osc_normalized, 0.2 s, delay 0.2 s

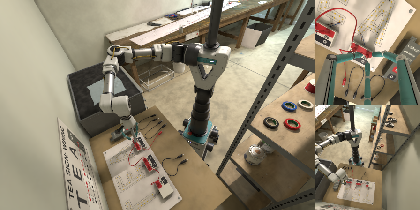R 577 -255 72, 6 0 -100, -48 -87 -3, 29, tips 0 -21 200, 18 11 200, -18 11 200. Base. Camera 860 178 835, -56 -42 -72, -50 86 -11

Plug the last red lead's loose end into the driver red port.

[-0.203, 0.134, 0.022, 0.000, 0.017, 0.045, 0.71, 0.000, 0.000, 0.000, 0.000, 0.000, 0.000, 0.000, 0.000, 0.000, 0.000, 0.000, 0.000]
